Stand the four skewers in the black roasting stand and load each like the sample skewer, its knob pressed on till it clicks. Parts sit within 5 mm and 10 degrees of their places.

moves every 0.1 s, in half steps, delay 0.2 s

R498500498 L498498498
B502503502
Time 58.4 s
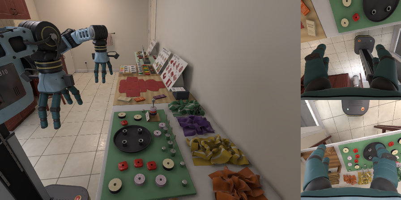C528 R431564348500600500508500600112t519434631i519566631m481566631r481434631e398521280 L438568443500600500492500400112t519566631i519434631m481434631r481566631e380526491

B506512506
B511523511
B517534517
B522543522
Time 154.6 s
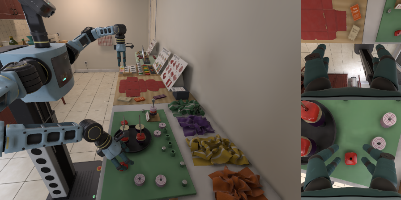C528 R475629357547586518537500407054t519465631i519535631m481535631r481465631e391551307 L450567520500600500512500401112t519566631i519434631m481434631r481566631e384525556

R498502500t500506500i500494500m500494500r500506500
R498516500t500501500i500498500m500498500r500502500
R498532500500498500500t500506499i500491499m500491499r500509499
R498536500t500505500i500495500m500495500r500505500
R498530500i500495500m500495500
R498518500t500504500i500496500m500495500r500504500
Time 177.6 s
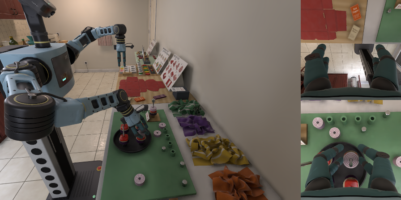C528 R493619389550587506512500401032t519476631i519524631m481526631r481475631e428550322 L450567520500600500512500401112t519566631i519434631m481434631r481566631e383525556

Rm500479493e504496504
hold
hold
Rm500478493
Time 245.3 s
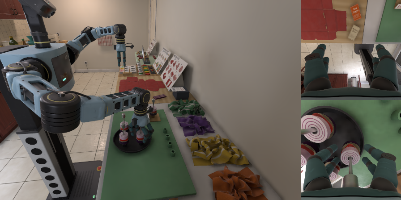C528 R490625388500600499578499438060t519462631i519538631m481538631r481462631e438554334 L450567520500600500512500401112t519566631i519434631m481434631r481566631e383525556

R498514496
R500518496
hold
hold
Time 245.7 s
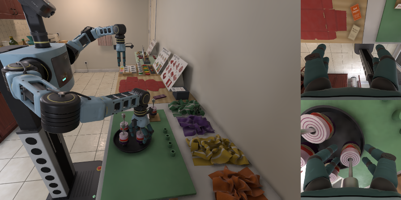C528 R490626388501600499578499438060t519462631i519538631m481538631r481462631e438554334 L449567520500600500512500401112t519566631i519434631m481434631r481566631e383525556

hold
hold
hold
R496494498t500505500i500495500m500495500r500505500
R496472500
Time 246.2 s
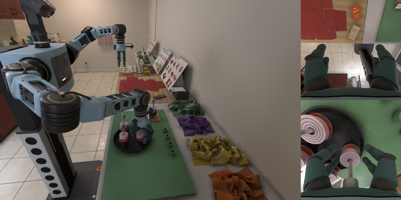C528 R490626388501600499578499438060t519462631i519538631m481538631r481462631e438555334 L449567520500600500512500401112t519566631i519434631m481434631r481566631e384525556

R498444500t500505500i500495500m500495500r500505500e500472496
R496420500t500505500i500495500m500495500r500505500
R488412492t500503500i500495500m500495500r500505500
R484418484t500502500i500497500m500498500r500502500
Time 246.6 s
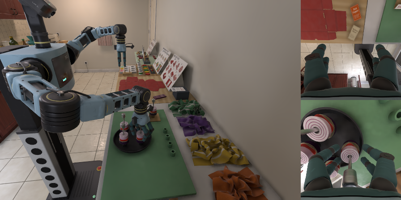C528 R490621388501600499578499438050t519467631i519533631m481533631r481467631e438553333 L450568520500600500512500401112t519566631i519434631m481434631r481566631e383525556

R482436480t500503499i500495499m500495499r500505499
R484458478t500501500i500499500m500500501r500500501
R488476486i500501500m500501500r500499500
hold
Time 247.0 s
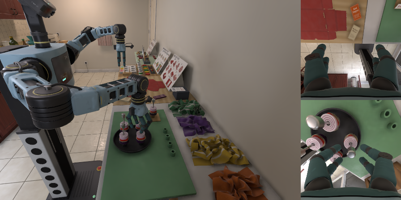C528 R488608386501600499578499438042t519471630i519529631m481529631r481471631e436548330 L450567520500600500512500401112t519566631i519434631m481434631r481566631e383525556

Rm500501500r500499500
hold
hold
R498500498
hold
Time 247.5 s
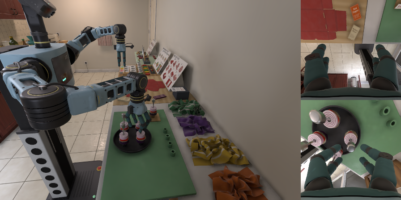C528 R487606385501600499578499438044t519470631i519530631m481530631r481470631e434547329 L450567520500600500512500401112t519566631i519434631m481434631r481566631e383525556

hold
R498500498
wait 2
R498498498502502500500t500512500i500489500m500488500r500512500
hold
Rt500512500i500488500m500488500r500512500
Rt500502499i500497499m500496499r500504499
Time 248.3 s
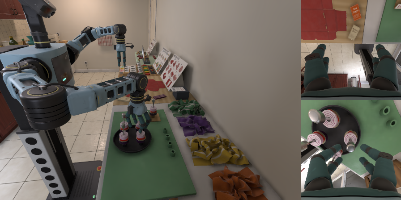C528 R487607385500600500578499438039t519473631i519528631m481528631r481472631e434547328 L450567520500600500512500401112t519566631i519434631m481434631r481566631e383525556

Rt500505499i500492498m500491498r500508498
Rt500501500i500499500m500498500r500501500
R498494500t500504499i500495499m500494498r500506498
R498492500t500506498i500492497m500493497r500507497
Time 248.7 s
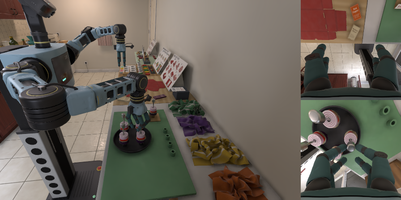C528 R487606384500600500578500437019t519483630i519518630m481517631r481483630e434547328 L450567520500600500512500401112t519566631i519434631m481434631r481566631e383525556

R500492500i500491497
Rr500505498
Rr500503500
Rm500499500
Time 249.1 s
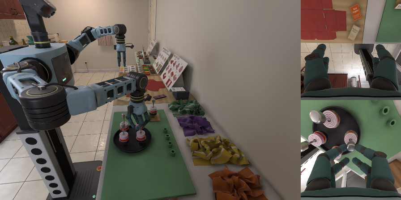C528 R487606384500600500578500437016t519485630i519517630m481510628r481490628e434547328 L450567520500600500512500401112t519566631i519434631m481434631r481566631e383525556

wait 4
R496496500
hold
hold
hold
R498502500
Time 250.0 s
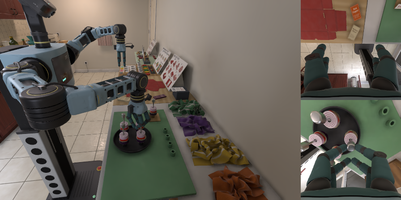C528 R487605385500600500578500437016t519485630i519517630m481508628r481492628e434547328 L450567520500600500512500401112t519566631i519434631m481434631r481566631e383525556

R498506500
hold
hold
hold
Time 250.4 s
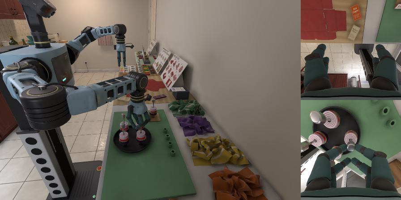C528 R487606385500600500578500437016t519485630i519517630m481508628r481492628e434547328 L450567520500600500512500401112t519566631i519434631m481434631r481566631e383525556

hold
R498498500500498502500t500503499i500495499
R498496500t500501500i500501500
R498482500t500498500i500502500m500502500r500498500
R494464500t500496500i500504500m500505500r500495500
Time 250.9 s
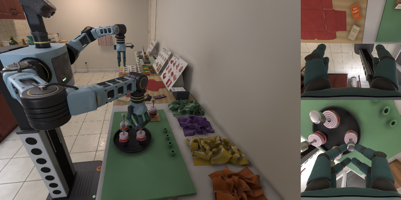C528 R487606385500600500578500438016t519485630i519517630m481508628r481492628e434547329 L450567520500600500512500401112t519566631i519434631m481434631r481566631e383525556

R476448500t500488500i500510500m500514502r500485502
R456444501t500479501i500520501m500525503r500474503
R432462501i500516501m500523503r500476503
R418490504i500511500m500517501r500483501
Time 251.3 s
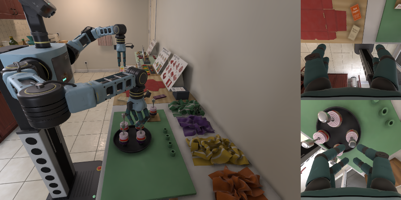C528 R485600385500600500578500438031t519477631i519524631m481516629r481484629e434546328 L450567520500600500512500401112t519566631i519434631m481434631r481566631e383525556

R422538503
R434578503r500496500
R456606501m500502500
R474616500e498526498
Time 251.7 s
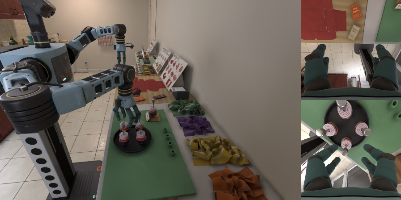C528 R473601386500600500578500438059t519462631i519537631m481536631r481464631e429545324 L450567520500600500512500401112t519566631i519434631m481434631r481566631e383525556

R486602500e502522502
R492582500e504520504
R494552500
R496530500m500501500
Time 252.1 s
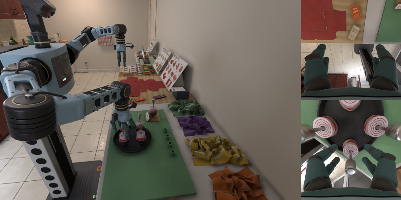C528 R469619386499600500578501438060t519462631i519538631m481537631r481463631e428550323 L450567520500600500512500401112t519566631i519434631m481434631r481566631e383525556

R498516500
R498510498
R498508498
R498508498
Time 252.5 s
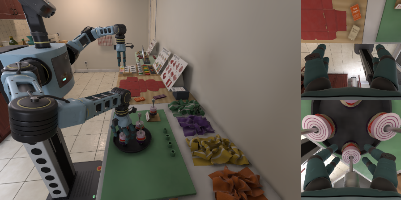C528 R469624386499600500578501438060t519462631i519538631m481538631r481463631e429552323 L450567520500600500512500401112t519566631i519434631m481434631r481566631e383525556

R498510498
R498512498
R498514498
R500518498
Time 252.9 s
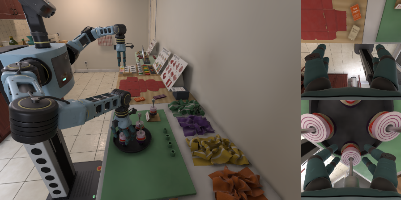C528 R469626386499600500578501438060t519462631i519538631m481538631r481463631e428553323 L450567520500600500512500401112t519566631i519434631m481434631r481566631e383525556

hold
R500516496
hold
hold
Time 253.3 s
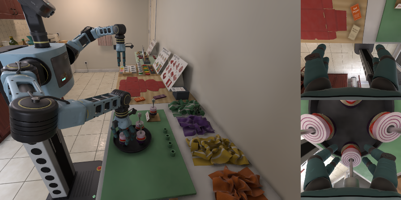C528 R469626386500600500579500438060t519462631i519538631m481538631r481463631e429553323 L449567520500600500512500401112t519566631i519434631m481434631r481566631e383525556

R498494496t500505500i500495500m500495500r500505500
R496472498
R498444500t500505500i500495500m500495500r500505500
R496420498t500504500i500495500m500495500r500505500
R490414492t500504499i500494499m500495499r500506499
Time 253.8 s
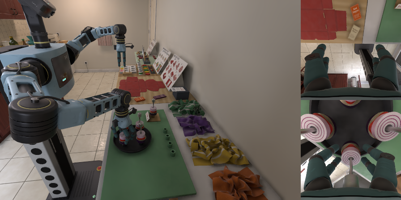C528 R469624386499600500578501438052t519466631i519534631m481534631r481466631e428553323 L450568520500600500512500401112t519566631i519434631m481434631r481566631e384525556

R484420484t500502500i500497500m500497500r500502500
R482438480t500504499i500495499m500495500r500505499
R484456478t500500501i500500501m500500501r500499500
R490474484t500499500
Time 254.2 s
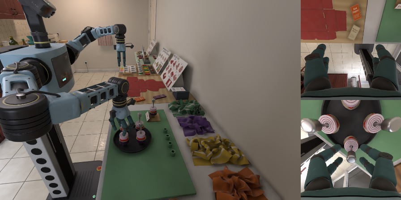C528 R467611385500600500578500438043t519470631i519529631m481530630r481471631e426549321 L450567520500600500512500401112t519566631i519434631m481434631r481566631e383525556

hold
Ri500501500
hold
hold
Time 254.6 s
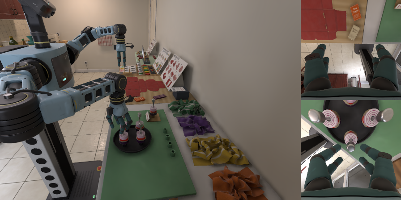C528 R466606382499600500578501438044t519470631i519530631m481530631r481470631e423547319 L450567520500600500512500401112t519566631i519434631m481434631r481566631e383525556

R498500500500500498500t500512500i500488500m500488500r500512500
hold
Rt500512500i500488500m500487500r500512500
Rt500502499i500495499m500495499r500504499
Rt500506498i500491497m500491497r500509497
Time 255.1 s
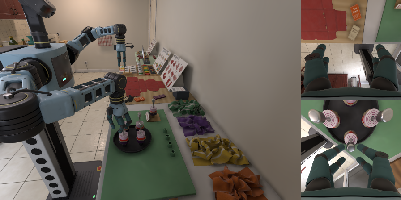C528 R466606382500600500579500438025t519480631i519521631m481520631r481479631e423547319 L450567520500600500512500401112t519566631i519434631m481434631r481566631e383525556

Rt500501500i500498499m500498499r500502500
R498496500t500504499i500494498m500494498r500505499
R498492500t500506498i500491497m500493498r500506498
R498492500t500506498
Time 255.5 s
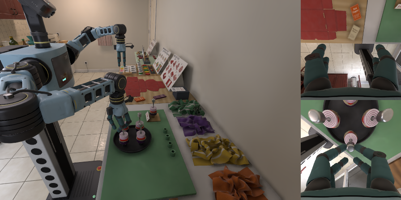C528 R466607382500600500578500438017t519483631i519516630m481514630r481485630e423548319 L450567520500600500512500401112t519566631i519434631m481434631r481566631e383525556

hold
Ri500491497
hold
Rr500501500
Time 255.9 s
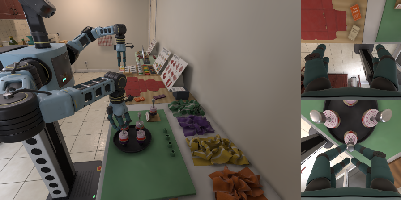C528 R466606382500600500578500438016t519484630i519515630m481507628r481491628e423547319 L450567520500600500512500401112t519566631i519434631m481434631r481566631e383525556

hold
R498500500
R498504500
R498506500
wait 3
